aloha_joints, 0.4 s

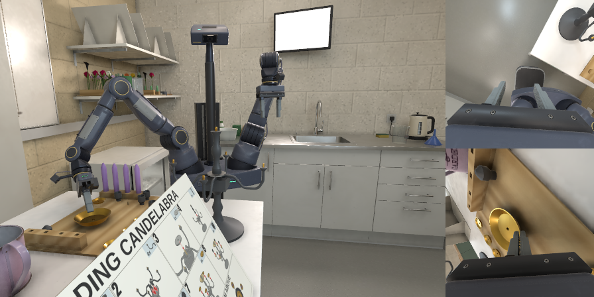R joints 54 28 -10 98 52 46 -37, 389 -523 935, 58 25 -77, -71 -31 -64, 2. L joints -20 -11 8 103 -19 91 26, 304 196 1244, 12 0 -99, 0 -100 0, 60. Torso joints 573. Base. Camera 1343 -249 1330, -96 22 -20, 22 97 -1
[-0.347, -0.191, 0.133, 1.800, -0.338, 1.586, 0.462, 0.55, 0.940, 0.494, -0.170, 1.716, 0.909, 0.805, -0.641, 0.01, 0.573, 0.000, 0.000, 0.000]

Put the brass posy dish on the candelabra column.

[-0.347, -0.191, 0.132, 1.800, -0.338, 1.585, 0.462, 0.55, 0.851, 0.370, -0.184, 1.736, 0.805, 0.869, -0.510, 0.00, 0.573, 0.000, 0.000, 0.000]
